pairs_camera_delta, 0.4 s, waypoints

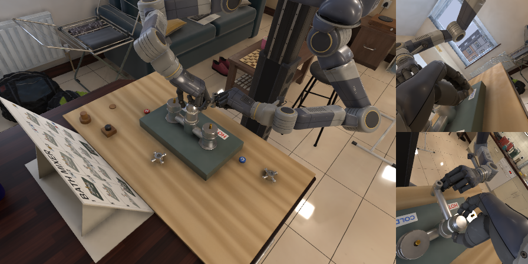R -19 -88 819, -5 69 73, 100 7 0, 41, tips 15 19 125, 24 74 125, 6 74 125, -10 40 66, -21 40 59. L 82 -102 911, -65 17 74, 53 80 28, 0, tips 15 -42 124, 24 -52 125, 6 -50 125, -10 -41 61, -22 -40 55. Base. Camera 713, 7 -68 -73

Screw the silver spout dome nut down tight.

R: position x=+0 y=+0 z=+0 rotation rx=+0.7 ry=-6.6 rz=-6.1 grip=-1 thumb thumb_x=+0 thumb_y=+0 thumb_z=+0 index index_x=+0 index_y=+0 index_z=+0 ring ring_x=+0 ring_y=+1 ring_z=-1 little little_x=+0 little_y=-1 little_z=+1 | L: position x=+0 y=+0 z=+0 grip=+1 thumb thumb_x=+0 thumb_y=-4 thumb_z=-1 index index_x=-1 index_y=+2 index_z=+0 middle middle_x=+0 middle_y=+2 middle_z=-1 ring ring_x=+0 ring_y=+1 ring_z=+0 little little_x=+0 little_y=+0 little_z=+0 | base forward=+0 left=+0 turn_left=+0.0
